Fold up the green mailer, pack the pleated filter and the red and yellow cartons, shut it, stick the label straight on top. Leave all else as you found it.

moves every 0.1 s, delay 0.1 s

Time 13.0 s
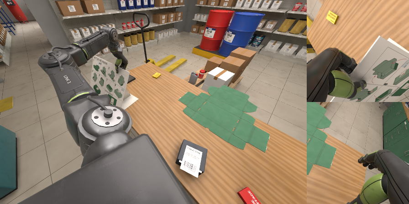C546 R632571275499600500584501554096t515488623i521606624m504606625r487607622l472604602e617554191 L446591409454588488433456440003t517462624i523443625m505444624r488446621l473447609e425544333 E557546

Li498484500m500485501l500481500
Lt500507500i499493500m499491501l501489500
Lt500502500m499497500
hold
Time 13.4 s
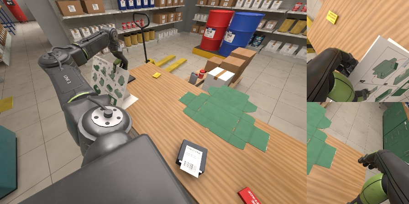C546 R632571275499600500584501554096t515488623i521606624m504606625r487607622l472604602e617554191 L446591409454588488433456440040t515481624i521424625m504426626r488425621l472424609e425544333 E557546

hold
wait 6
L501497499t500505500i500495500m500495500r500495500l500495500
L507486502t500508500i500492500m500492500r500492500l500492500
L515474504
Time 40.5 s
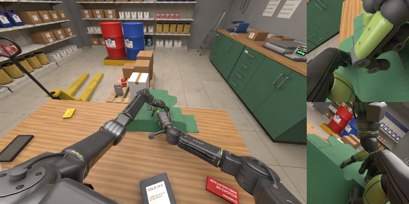C543 R515641360489585551482448583018t517523606i517570608m506544574r490540566l479539559e586600271 L517649383503600503402504481096t515515621i521395624m504393625r487393622l472397603e462601312 E519542

R501502505 Lt504492502m502519502
R501503506
R502504507
R502505507
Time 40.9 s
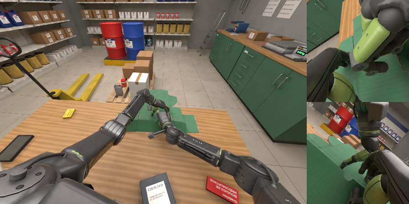C542 R515641361489585551482448583018t517524605i517570608m506544574r490540566l479539559e585601271 L517649383503600503402504481096t515515621i521395624m504393625r487393622l472397603e462601312 E519542

R500499501 Lt504492502
R501498500
R501500502 Lm504519503
hold
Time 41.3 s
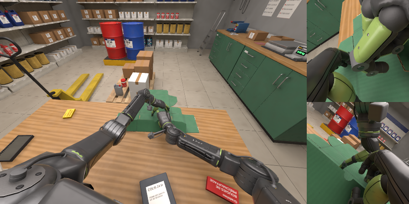C543 R514641361489585551482448583017t517524605i517570608m506544574r490540566l479539559e585601271 L518649383503600503402504481096t515515621i521395624m504393625r487393622l472397603e462601312 E519542

Rt500499502
hold
hold
hold
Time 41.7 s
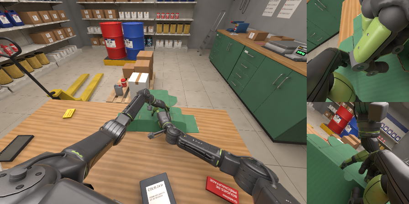C542 R514641361489585551482448583018t516524606i517570608m506544574r490540566l479539559e585601271 L517649383503600503402504481096t515515621i521395624m504393625r487393622l472397603e462601312 E519542

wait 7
Rt501498502 Lm503520502
hold
hold
hold
hold
hold
Rt500499501
hold
hold
hold
Lm504520503
hold
hold
hold
Lt503493502
R501501502 L496519492
R502499501498501500500t501500501 L493509492
R503497499495502500500 L490496493
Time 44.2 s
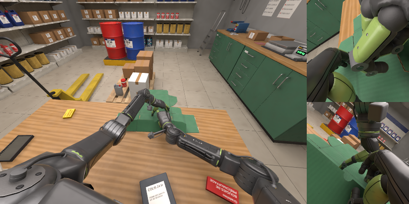C543 R514641361489585551482448583018t517524606i517570608m506544574r490540566l479539559e585601271 L517649383503600503402504481096t515515621i521395624m504394625r487393622l472397603e462601312 E519542

R503496497494503499500t500500501 L489484496m502518502
R502494495494503499500 L489473498t498502500m501508500
R501495492491505499500 L482464498500498500500t497504500m499489499
R501497490486507499500t499499501 L470464496501496497500m499483498
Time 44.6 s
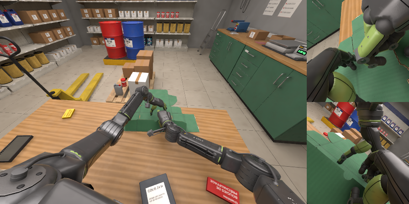C543 R515640359491589544485455588018t517524606i517570608m506544574r490540566l479539559e586598271 L513643380501600500402501481090t518509623i521395624m507413628r487393622l472397603e458601311 E519542

R500498488483507498500 L459472494501494495500
R501499488483507498500e492487512 L453480494501492494500m497492498
R501500489483508498500e490488511 L451484493501491494500m497496499
R502502488483508498500t500501499i500499499e489491510 L451485493502491494500
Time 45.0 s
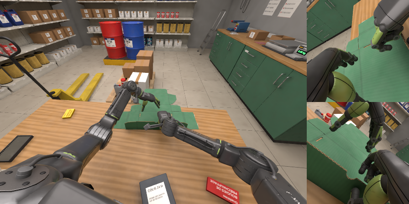C543 R516639354496596526492473596019t517523607i517570608m506544574r490540566l479539559e583593276 L500632379506600502404506474096t515512623i521395624m506397626r487393622l472397603e444605307 E519542

R501502480485507499500t500504499i500496499r500500499e494496505 L451484493502491494500
R502501473489505499500t501508497i501493497m500500497r500500497l500500498e499500500 L451484492501491494500
R501499479493503499500t501513496i502488495 L451484492502491494500
R501499491t500502501i500496501m500500501r500500501l500500501 L452486492502491494500
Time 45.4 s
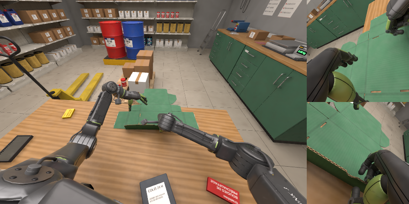C543 R516641345500600502504498600013t517527606i517566607m506544574r490540565l479539559e582592278 L476624376516598507410518460096t515512623i521395624m504394625r487393622l472397603e429609298 E519542

Rt500499502i500498503 L451489492501491495500
Rt500497502i500499503 L450493491501490497500
Rt500501501i500496501 L451497491500490499500
Rt500504500i500495500 L451499490500490501500
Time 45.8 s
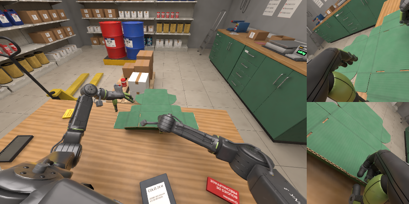C543 R517641343500600499505501600007t517530606i518561608m506544574r490540566l479539560e582592278 L454620373522597513418526448096t515512623i521395624m504394625r487393622l472397603e418610289 E519542

Rt500504500i500495500 L451500490500489501500e484500482
Rt500504500i501495500 L451500490500489501500e486500483
Rt500503500i500497500 L451500490500490501500
Rt500503500i500501500 L453500491500490501500
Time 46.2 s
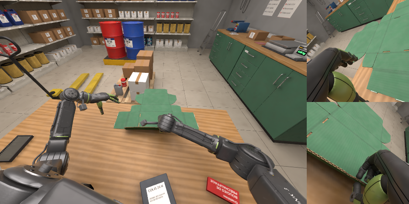C543 R517641343500600500505500600000t517534607i519555608m506544574r490540566l479539560e582592278 L432620370520597516428526436096t515512623i521395624m504394625r487393622l472397603e410610280 E519542

Rt501502498i501495497 L470500493500493501500
Rt502510493i503488492m500500497r500500497l500500498 L490500496
Rt502517489i504481487l501500497 L500499499
Rt502519488i504482487m500500497r500500497
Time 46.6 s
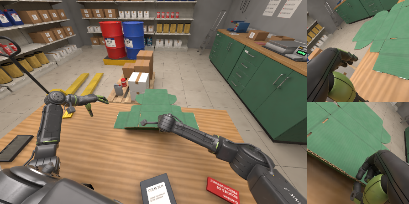C543 R517641343500600500504500600000t518536606i519553607m506544574r490540565l479539559e582592278 L419621367518597518434525429096t515512623i521395624m504394625r487393622l472397603e406609276 E519542

Rt502520488i504482488m500500497r500500497l501501497
Rt502519488m500500497r500500497
Rm500500497r500500497l500500498
Ri504482487m500500497r500500497l500500498
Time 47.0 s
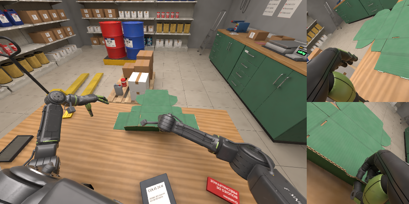C543 R517641343500600500504500600000t518537605i519552607m507544570r490540562l479540556e582592278 L419621368517597518434525429096t515512623i521395624m504394625r487393622l472397603e406609276 E519542

L502498499
Rm500500497r500501497l500501498
L502499499
Rm500500497l500501498
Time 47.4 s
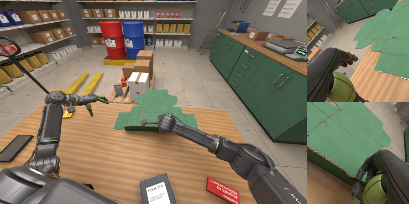C543 R517640343500600500504500600000t518537606i519552607m507544567r491540559l479540554e582592278 L419621368517597518434525429096t515512623i521395624m504394625r487393622l472397603e406609276 E519542

Rm500501498r499501499
hold
Lt503498501i500498499
Rr500501499l500501499 Lt530479502i501490496m500493499r500498499
Lt555449491i503474485m500482496r499488495l497496497
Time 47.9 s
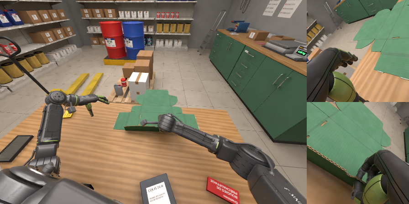C543 R517640343500600500504500600000t518537606i519552607m507545563r490542557l478541551e582592278 L419621368517597518434525429096t516512623i521395624m504394625r487393622l472397603e406609276 E519542

Lt555422471i505466477m501469489r497480491l494491494
Lt520412454i504473478m501463480r496468480l490485487
Lt486430459i503485485m501476485r497479486l491485486
Li501494493m500489491r498489491
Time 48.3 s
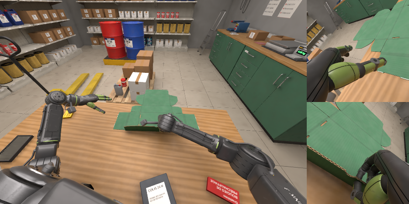C543 R517640343500600500504500600000t518537606i519552607m507545563r490543556l478542551e582592278 L420621368517597518434525429058t579436599i526363605m504361615r485371612l467389598e406609276 E519542

Lt486485491m500494494r499494493
Lt493496499l498496495
R501492498 L499506498500503500500m500497497
R501472497 L496523495500509500500
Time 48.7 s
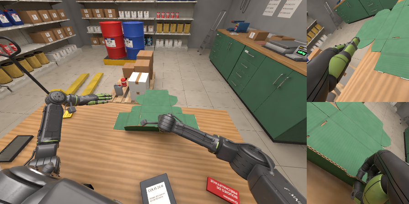C543 R517640343500600500504500600000t518537606i519552607m507545563r490543556l478542551e582592278 L419621368517597518434525429028t558397574i526360602m504347603r483357599l462382591e406609276 E519542

R501456494 L494537494500513499500t499499500
R500453485500500500500e507481507 L494541493500514499500
R500456476501500500500e509483505 L496540494500514499500
R501460470e509486503 L502540497500515499500t498499500
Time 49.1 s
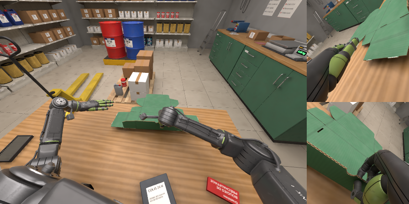C543 R517625340500600500504500600000t518538606i519551608m507545563r490543556l478542551e584586280 L417635366521597515423526441028t556396575i526360602m504347602r483355597l461381590e407609277 E519542

R501463466501499500500 L510538502500514499500t500500499
R501463465502499500500 L521533508500513499500
R500463464e506475507 L531527513501511499500t501500500
R500463464501500500500e508457511 L535522516501510499500t495498501
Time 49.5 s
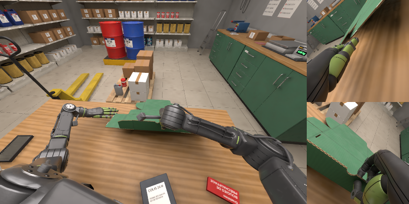C543 R517609327500600503504497600000t518538606i519552608m507545563r490543556l478542551e588581281 L421652367526596509413527458028t557396574i526360602m504347602r483355597l461381590e411608286 E519542

R501470471501500499500e507459509 L539516516501508499500t498499500
R501485484e503479504 L543509514501506498500t501500500
Re499492502 L546505511501505498500t499500500
L547503508501504499500t501501500
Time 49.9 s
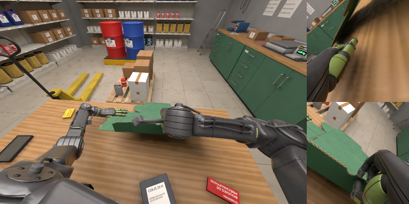C543 R517597316500600505504495600000t518538605i519552608m507545563r490543556l478542551e591567284 L438660374529595507409530470027t555395574i526360602m504347602r483355597l461381590e422606297 E519542

Ri504482485r500501500 L545501504501503499500t498499500l499497497
L544500501500502498500t495498500l499496495
L542500500500502499500t502501500l499497496
L542500500501502499500t501500500
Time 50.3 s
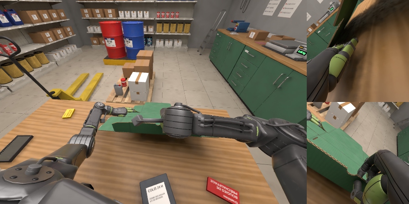C543 R517597316500600505504495600000t518538605i519551608m507545563r490543556l478542551e591566284 L458661377531595506408532475027t554395574i526360602m504347602r483355597l461379588e431609299 E519542

L535499500501502499500t503501500r500500501l500501500
L518498499r500499500l500498497
hold
L500498499t501500500
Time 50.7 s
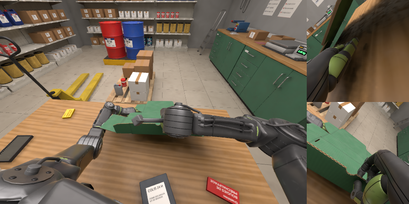C543 R517597316500600505504495600000t518538605i519551608m507545563r490543556l478542550e590566284 L471662377532595505408532478027t556396574i526360601m504347602r483355597l461381590e437611299 E519542

Lr500501500l499497496
Ll499497496
R500513497e503499499 Lr500502501
R500534495e505504497 Lt499500500r500499499
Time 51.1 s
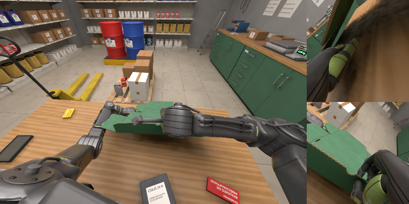C543 R517597316500600505504495600000t518538605i519551608m507545563r490543556l478542550e591566284 L471662377532595505408533478028t557396574i526360601m504347602r483356598l461380588e437611299 E519542

R500546494
R500548494 Li500497496r499500500
R500548494 Lr499500500
R501549494
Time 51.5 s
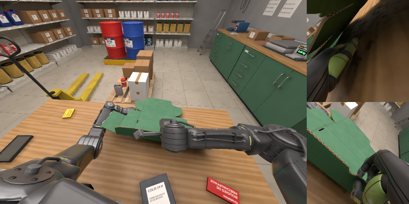C543 R516615314500600505504495600000t518538605i520551607m507545563r490543556l478542550e592572282 L471662377532594505408533478028t556396574i526360601m504347602r482355597l461379588e437611299 E519542

R501545494 Lr500499500
R501540495500499500500
R501533496
R501522498t501516490i504484487 Lr500499499
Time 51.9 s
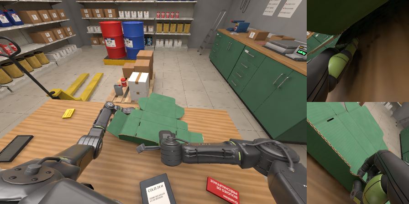C543 R516635312500600505504495600000t519538605i519551608m507545563r490543556l478542550e592584277 L471662377532595505408533478028t556396574i526360601m505347602r482354597l461379588e437611299 E519542

R501512498t500508496i501492495 Lr500499498
Rt500499500i500500501
Rt499497500i499502500
Rt499496501i498504500 Lr500499498
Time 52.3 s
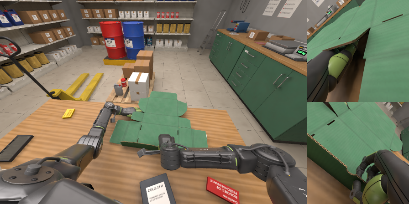C543 R516640312500600505503495600000t520537605i521552608m507545563r490543556l478542550e592587276 L471662377532594505408533478028t556396574i526360601m505347602r482355598l461379588e437611300 E519542

Rt498488501i498516500m500500502r500499502l500499501
Rt498484501i498518500m500498508r500498506l501498505
Rt498485501i498513500m500499507r500499504l500498504 Lr500498497
Rt500497500m500500507r500497504l501498506
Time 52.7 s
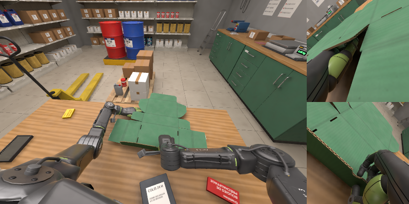C543 R516642312500600505503495600014t518525606i518565608m507544566r490542558l478541552e592587276 L471662377532595505408533478028t556396574i526360601m505347602r482357600l461379588e437611299 E519542

Rt500503500m500500505r500498504
Rl501499504
Ll500501500
Rt500501500r500500502
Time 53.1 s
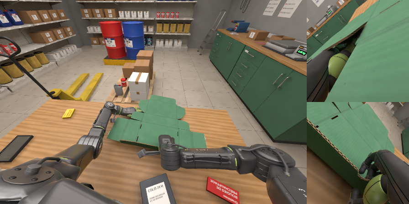C543 R516641312500600505503495600019t517522606i517570608m507543574r490540564l479539558e592587276 L471662377532595505408533478028t556396574i526360601m505347602r482358601l461379588e437611299 E519542

hold
Rr500501501 Ll499496495
Rr500501501
Rt500497500i500503500
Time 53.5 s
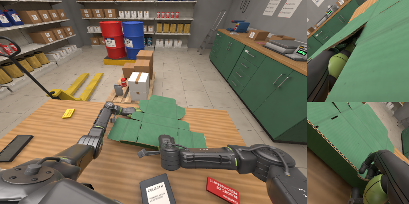C543 R516641312500600505503495600018t517523606i517570608m507543574r490540565l479539559e592587276 L471662377532595505408533478028t556396574i526360601m505347602r482358601l461381590e437611299 E519542

R501485500500499500500t499495500i499505500
R502466502500496500500
R503463505499491500500
R504474507499486500500e515475502
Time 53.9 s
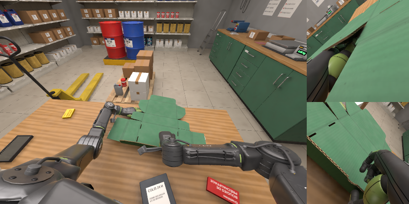C543 R517635313500600505501495600024t516519606i516575608m507543574r490540566l479539559e593584277 L471662377532595505408533478028t556396574i526360601m505347602r482358601l461380588e437611299 E519542

R505484508499483500500
R505488509498483500500
R505490509498483500500
R505490509499482500500
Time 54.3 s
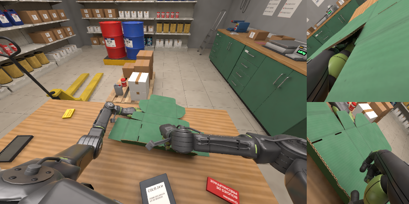C543 R518626317500600502474498597026t516519606i516575608m507543574r490540566l479539559e600575276 L471662377532595505408533478028t556396574i526360601m505347602r482358601l461379588e437611299 E519542

R505490509499483500500
R505490509499483500500
R505490509499483500500
R506490508499483500500
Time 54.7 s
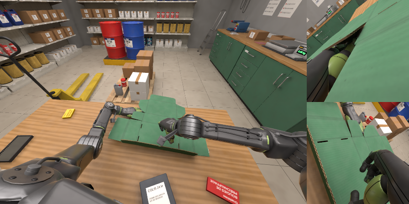C543 R520623321500600501453499588026t516519606i516575608m507543574r490540566l479539559e605569275 L471662377532595505408533478028t556396574i526360601m505347602r482358601l461379588e437611299 E519542

R504492506499488500500e504486500
R502496502
R501499499500499500500
hold
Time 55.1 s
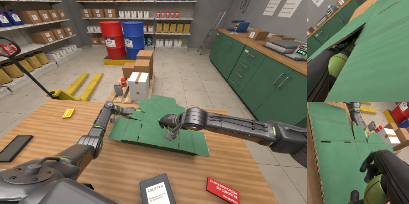C543 R521620324500600499439500579026t516519606i516575608m507543574r490540566l479539559e607563275 L471662377532595505408533478028t556396574i526360601m505347602r482358601l461379588e437611299 E519542

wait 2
Lm500500499
hold
Rt501497506i500505507m499500507r500499502
Rt501489514i501515515m498508527r500497515l501497507 Lm499500500
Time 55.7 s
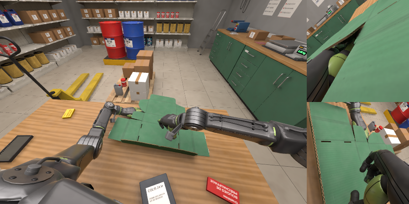C543 R521620324500600499438500579026t516519606i516575608m507543574r490540566l479539559e607563274 L471662377532595505408533478028t556396574i526360601m505347602r482358601l460379588e437611299 E519542

Rt500478516i503525515m498533545r498515544l500504531 Li501497496m499501501
Rt498475510i504523508m498556542r496553553l496532547
Rt499481503i504513502m499549523r497568536l493563535 Lm500501501
Ri503505500m500532505r499551511l494558513 Lm500501501
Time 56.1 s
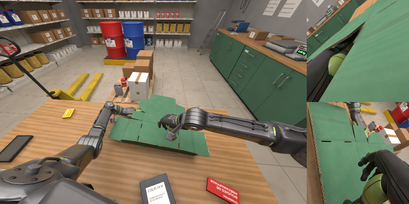C543 R521620324500600499438500579074t516498624i518601625m504573620r488554611l479543592e607563274 L471662377532595505408533478027t556396574i526360601m504348603r482358601l460379588e437611299 E519542

Rt500496499m500514499r501519499
Rr501506499l499511495 Lm501500501l500501500
Rr500503499l499506497
Lm501498498
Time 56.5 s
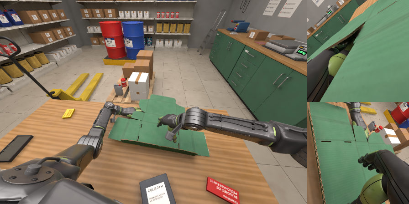C543 R521620324500600499438500579096t516488623i521606624m504606625r488604622l473599605e607563274 L471662377532595505408533478027t556396574i527359601m504349604r482358601l461379588e437611299 E519542

Lm500498498l499496495
hold
hold
hold
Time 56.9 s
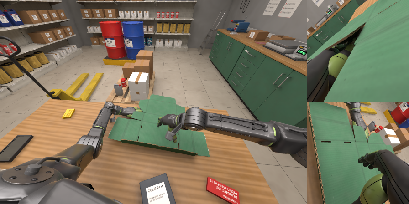C543 R521620324500600500438500579096t515488623i521606624m504606625r487607621l472604602e607563274 L471662377532595505408533478028t556396574i527359601m505346602r482358601l461380589e437611299 E519542

hold
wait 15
R497499496502493500500
R495500495504485499500
R495501496504482498500
